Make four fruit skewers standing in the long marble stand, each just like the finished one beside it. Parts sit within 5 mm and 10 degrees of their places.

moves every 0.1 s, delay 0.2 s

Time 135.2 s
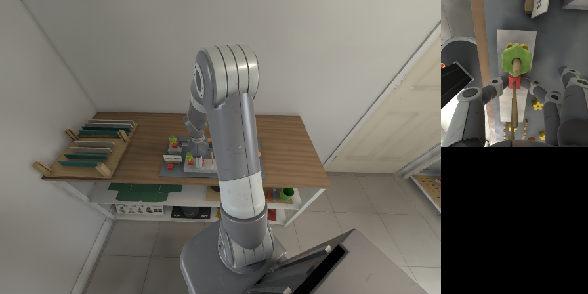C548 R474677384500600500504500600021t500477675i530595676m500521678r470595676e501533326 E467549

R500500500t500498500m500501500
R500498500t500497500m500502500
R500491500t500496500m500504500
R500481500t500493500i500509496m500508500r500508496
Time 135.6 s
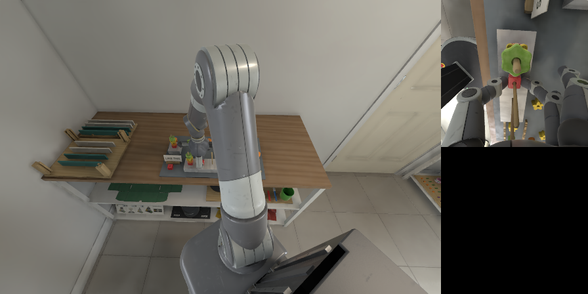C548 R474677384500600500504500600024t500475675i530595676m500522678r470595676e501533326 E467549

R500468499i500519490r500517490
R500457500i500520489r500517490
R500451502499499500500i500515490r500516489
R501451507i500509493r500514489
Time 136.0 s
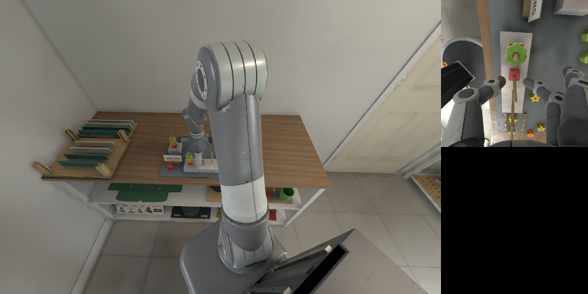C548 R474664384500600501504499600038t500468675i530611668m500530678r470609669e504528317 E467549

R504459521499499500500i500505496r500511491
R506469535i500506495r500508494
R507483545499499499500
R508495550500498499500i500505496
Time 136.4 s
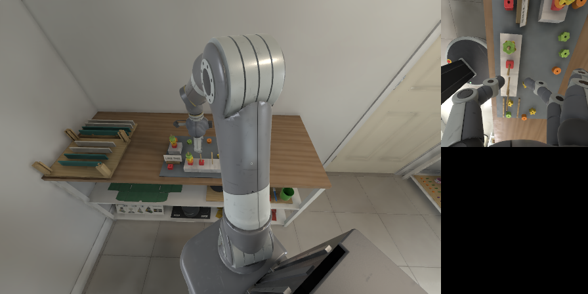C548 R475647391499600501503500600040t500468675i530617664m500530678r470622659e506526312 E467549

R508504551i500505496
R509510550500499500500
R508518547i500503497
R507527542501499500500i500503497
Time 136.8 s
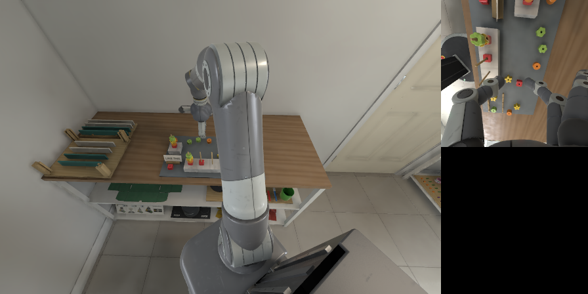C548 R478645412500600500501500600040t500468675i530622660m500531678r470625657e505532325 E467549

R506536534
R505541527501499501500i500504496
R503543518501499501500
R502541510502499500500
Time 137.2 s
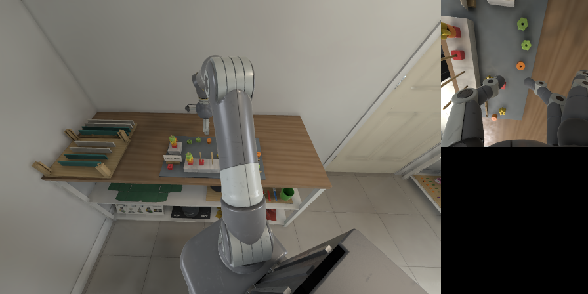C548 R481661430500600499499501600040t500468675i530622660m500531678r470625657e504547345 E467549

R500534504502499500500i500503497e501514513
R499525501e502510509
R500513500
R500504500
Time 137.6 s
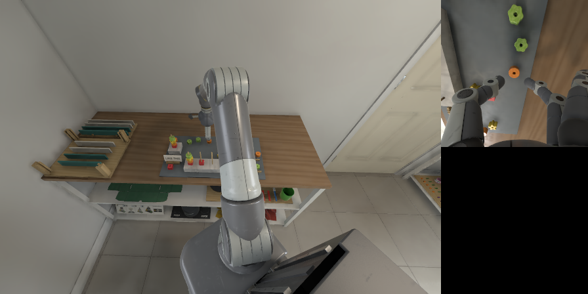C548 R482674433500600500498500600040t500468675i530621660m500531678r470625657e504553351 E467549

R500500499i500503497
hold
R500501500
R500509500i500503497
R500518500
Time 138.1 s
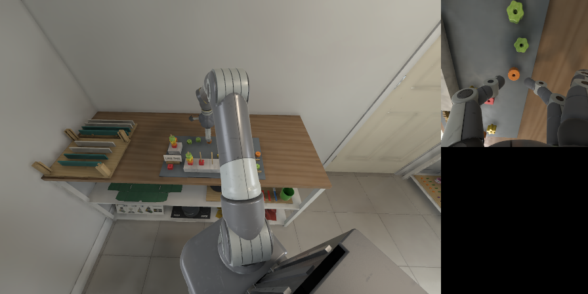C548 R482677433500600500498500600040t500468675i530620661m500531678r470625657e504554352 E467549

R500521500i500503497
R500518500i500503497
R500510499i500506494
hold
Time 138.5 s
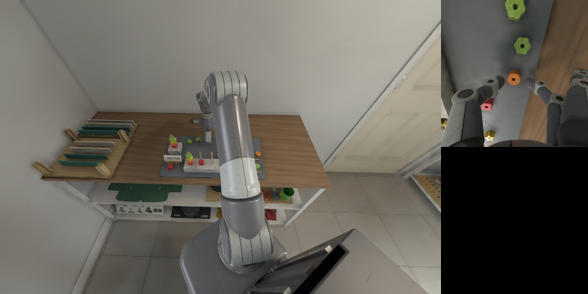C548 R482684433500600500498500600040t500468675i530618663m500531678r470625657e503558355 E467549

hold
hold
hold
Rt500504500m500495500
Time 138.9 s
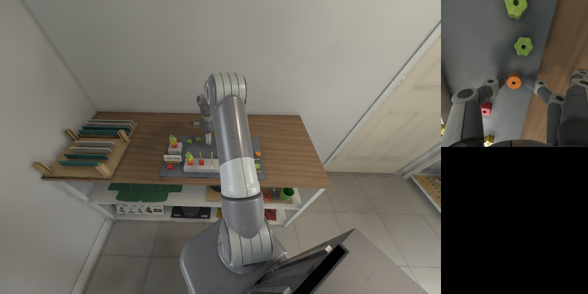C548 R482685433500600500498500600040t500468675i530619662m500531678r470625657e503558355 E467549

R500500500
hold
Rt500504500m500495500
Rt500504500m500495500
hold
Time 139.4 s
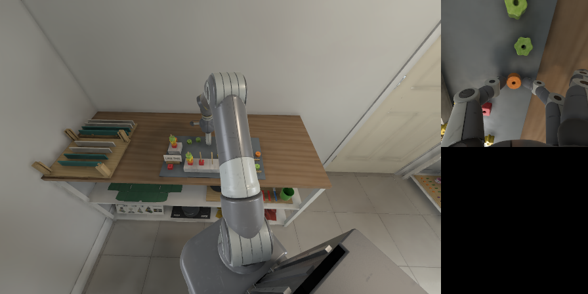C548 R482685433500600500498500600032t500471675i530619662m500526678r470625657e503558355 E467549

Rt500499500m500499499
Rt500502499i500504496m500495498r500499501
Rt500505499i500501499m500491497r500495504
Rt500507498i500496503m500489497r500491508
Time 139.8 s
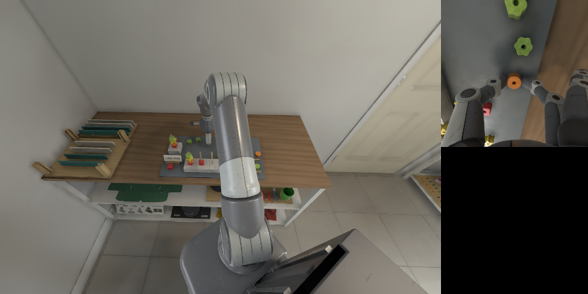C548 R482685433500600500498500600028t500472675i530619662m500523678r470624657e503558355 E467549

R500495500i500494504
R500487500t500507498i500494504m500490497r500492506
R500476499i500497502r500492506
R500465496r500492506
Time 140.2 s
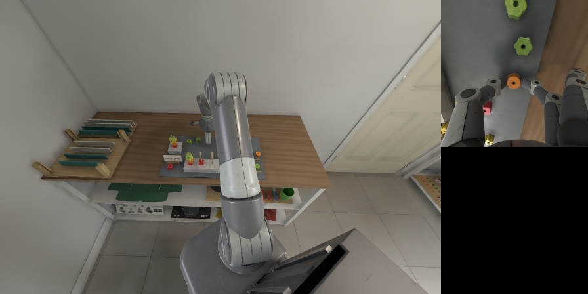C548 R482684433500600500498500600025t500473675i530610669m500521677r470617664e503558355 E467549

R498461487500501500500t500507498i500503498r500492505
R496465473499502500500i500503498r500496503
R495470463
R495473460500501499500r500498501
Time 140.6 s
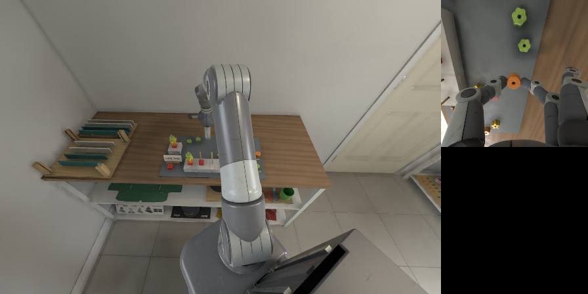C548 R481669428500600501499499600024t500474675i530605672m500521677r470607671e504550348 E467549

R495475458500502499500r500500499
R495477457499502500500
R495478457
R495478457499501500500
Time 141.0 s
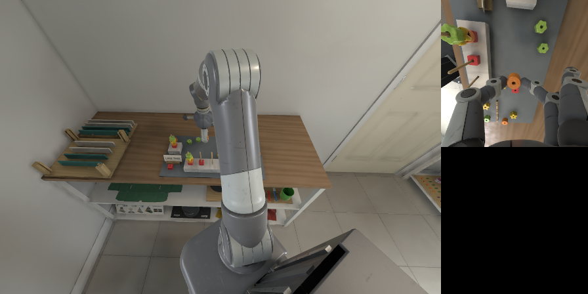C548 R479658411500600501501499600024t500474675i530605672m500521677r470602674e504537333 E467549

R495479459499501500500
R495482464499502500500
R496485471
R497489478
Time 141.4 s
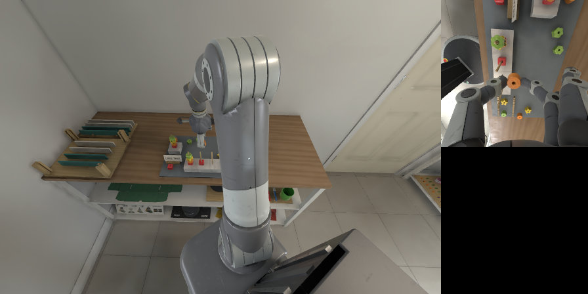C548 R477647391500600501504499600024t500474675i530605672m500521677r470602674e506526312 E467549

R499493486
hold
hold
R499500501499500500500
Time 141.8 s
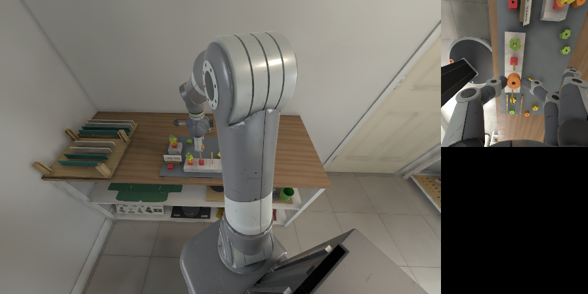C548 R476644384500600501504499600024t500474675i530605672m500521677r470602674e507524305 E467549

hold
R500500500
R499505500
R495512500
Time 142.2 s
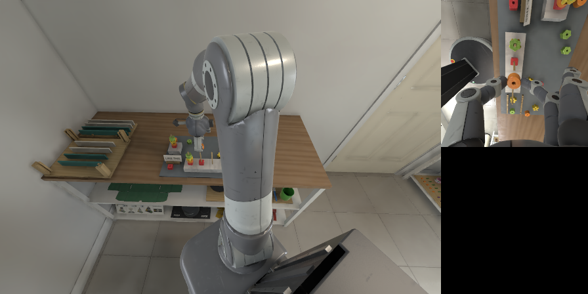C548 R476644384500600500504500600024t500474675i530605672m500521677r470602674e507524306 E467549

R493516501
R495516500
R498514500
R500513500
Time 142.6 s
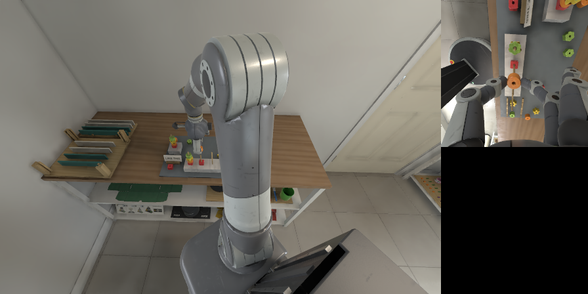C548 R474650385500600500504500600024t500474675i530605672m500521677r470602674e506525309 E467549

R500518500
R500526500
R501532499
R501534500
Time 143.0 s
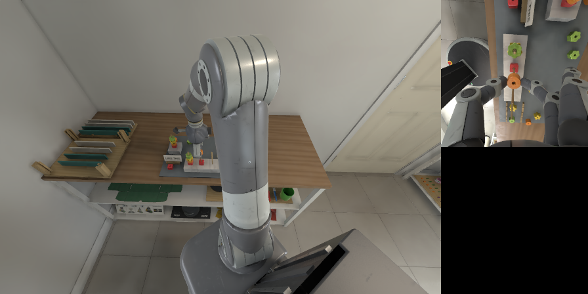C548 R473657385500600500504500600024t500474675i530605672m500521677r470602674e505526312 E467549

R500529500e497509519
R500520500e499506514
R500512499e499503507
Re500501502
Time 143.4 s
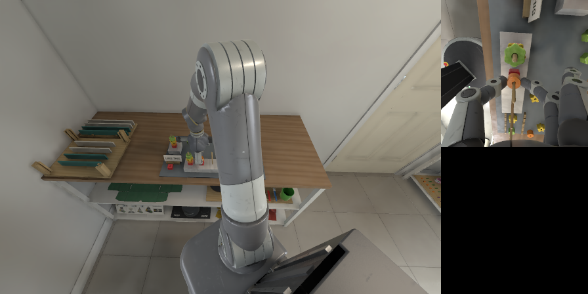C548 R474670384500600500504500600024t500474675i530605672m500521677r470602674e503530321 E467549

hold
hold
hold
R501500500500501500500t500504499i500501499m500495499r500503498
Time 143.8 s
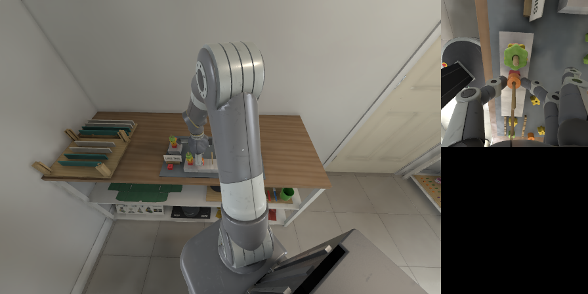C548 R473672384500600500504500600024t500474675i530605672m500522677r470602674e502531323 E467549

Rt500500499i500501500m500499500r500501500
Rt500498500m500501500
R500498500t500497500i500502499m500503500
R500490500t500496500m500504499
R500480500500501500500m500504500
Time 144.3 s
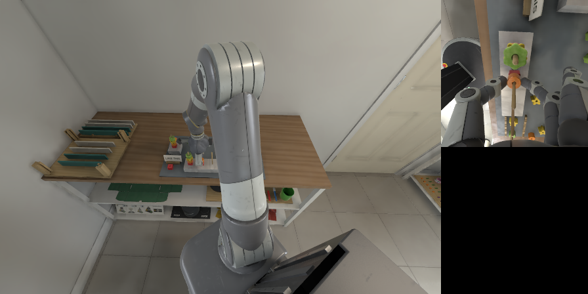C548 R474672384500600500505500600027t500473675i530605672m500523678r470601675e503531323 E467549

R500468500500506500500t500498500i500507495m500504500r500509494
R500460501500512500500i500510493r500516489
R502456502500516500500t500499501r500515489
R506458504499518500500i500509493r500514489
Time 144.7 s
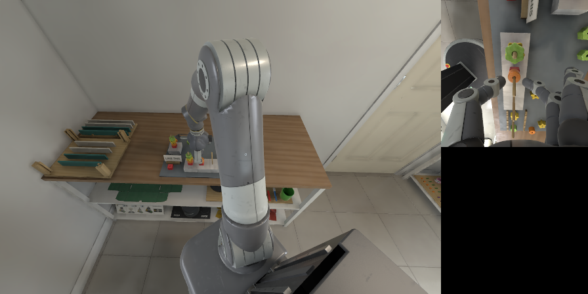C548 R474662384500600500511500599035t500469675i530609670m500527678r470606672e504527314 E467549

R514468509499518500500i500507494r500506495
R521481514499518499500m500501500r500509492
R528492519500519499500i500505496r500505496
R533502521500519500500i500505496r500505496
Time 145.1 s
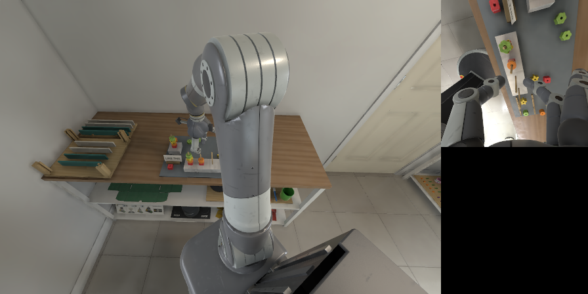C548 R478645387499600500537500593037t500468676i530617664m500528678r470619662e507525308 E467549

R534511521500519500500i500505496r500505496
R531518520500519500500i500505495r500503497
R524526516500518500500
R519533512500518500500
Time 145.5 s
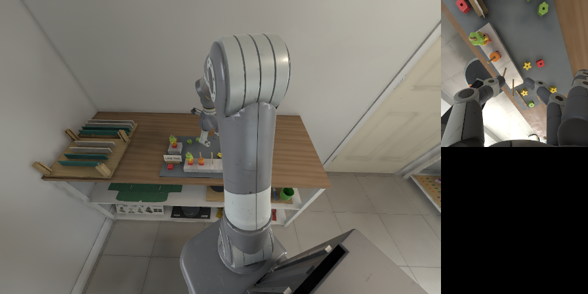C548 R490646395500600500560500580038t500468676i530621660m500529678r470623659e508526312 E467549

R513538508501518499500i500505496
R509541505501517499500
R504538502501514500500
R501532501501512500500
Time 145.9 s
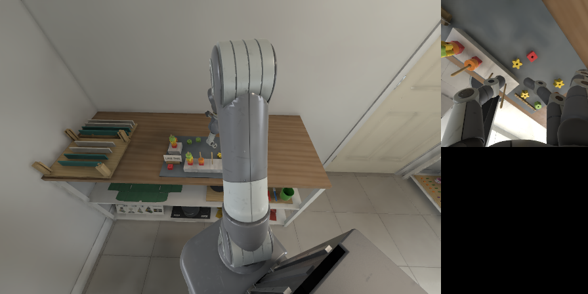C548 R499663401500600500582500557038t500468676i530621660m500529678r470625657e507532326 E467549

R499523500501509500500i500502498
R499516499500505500500
R501508499500502500500
hold
